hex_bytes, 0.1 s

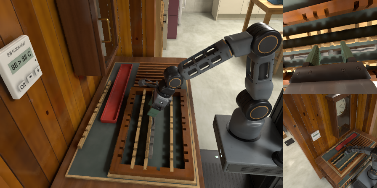R 30 619 702, -44 90 4, 10 1 99, 58. Camera 1488, -2 61 80, 100 3 0

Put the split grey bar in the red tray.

8AD8D28528008008007C9
